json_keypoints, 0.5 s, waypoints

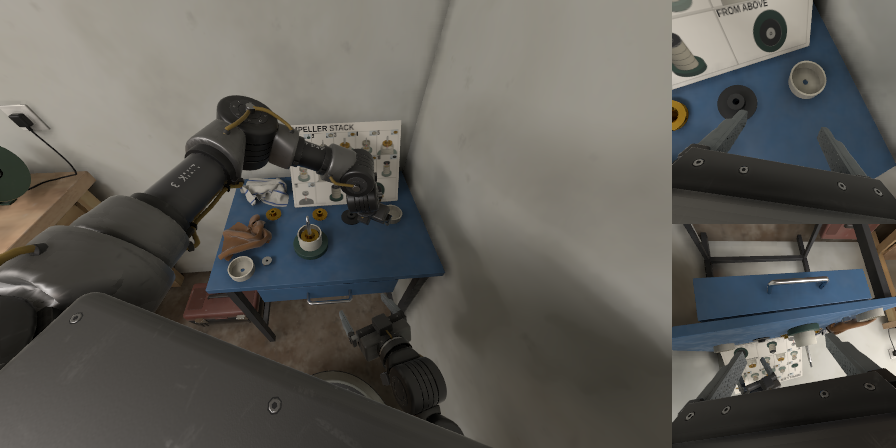R 346 19 870, 67 57 -47, -65 76 0, 110. L 642 64 894, 52 -11 -84, -20 -98 0, 98. Base. Head 18 50. Camera 123 24 1457, 61 20 -77, 31 -95 0
{"right": {"points": [265.1, -49.5, 925.9, 387.8, -30.4, 869.3, 303.7, 68.7, 869.8]}, "left": {"points": [579.2, 77.1, 995.4, 630.2, 6.3, 894.0, 654.1, 122.0, 894.1]}, "base": [0.0, 0.0, 0.000], "head": [0.313, 0.874]}

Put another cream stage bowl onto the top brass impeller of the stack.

{"right": {"points": [265.1, -49.7, 926.0, 387.8, -30.5, 869.5, 303.7, 68.6, 870.0]}, "left": {"points": [683.5, 21.3, 975.6, 727.6, -54.3, 874.4, 763.3, 58.4, 874.8]}, "base": [0.1, 0.0, 0.000]}
